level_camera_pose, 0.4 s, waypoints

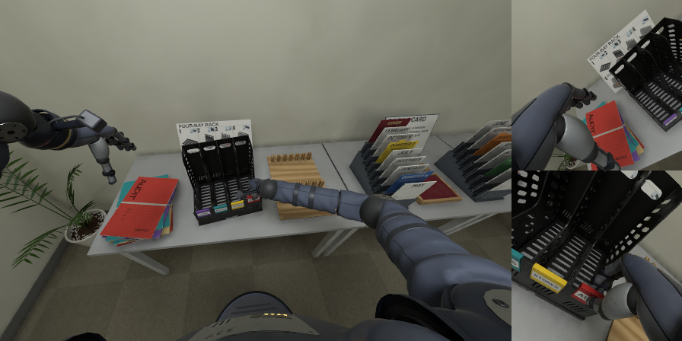R -11 669 426, -8 100 -2, -28 -1 96, 3, tips 16 38 125, 24 56 125, 7 56 125, -10 42 56, -22 41 51. L -347 318 308, 0 100 0, 10 0 -100, 96, tips 15 12 123, 21 -106 124, 4 -106 125, -12 -107 122, -28 -104 102. Base. Head -6 49. Camera 1562, 0 75 66, 100 0 0
R497667356492600498472499596003t500500500i500500500m500500500r500500500l500500500 L413579327500600500510500400096t500500500i500500500m500500500r500500500l500500500 B500500500 E500500

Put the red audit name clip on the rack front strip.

R497672357492600499472499596000t502517494i499493497m499492496r499500500l501499501 E501500
